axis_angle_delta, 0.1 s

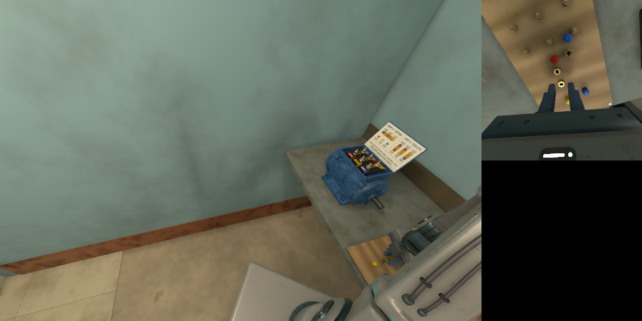R 385 -224 39, 0 1 -100, -94 -34 0, 22. Base. Camera -3 181 749, 64 26 -73, 38 -92 0

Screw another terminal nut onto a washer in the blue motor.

position: 0.0 0.1 -0.7; rotation: -0.02 0.09 -1.00 0.1
base: 0.0 0.0 0.0
